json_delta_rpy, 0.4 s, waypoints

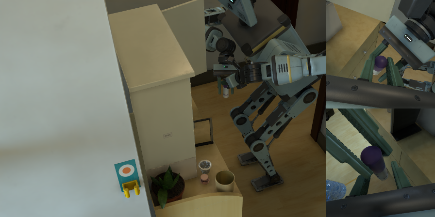R 344 268 115, 28 71 -64, 94 -35 2, 44. L 342 268 174, 26 -72 -64, -94 -33 -1, 24. Camera 874 1626 1364, -13 -73 -67, -96 26 -10

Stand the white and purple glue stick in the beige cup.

{"right": {"position": {"x": -6.2, "y": -15.3, "z": -1.2}, "rotation": {"roll": 0.0, "pitch": 0.0, "yaw": 0.5}, "grip": 0.44}, "left": {"position": {"x": -4.6, "y": 18.7, "z": 5.2}, "rotation": {"roll": 0.0, "pitch": 0.0, "yaw": 3.3}, "grip": 0.19}}
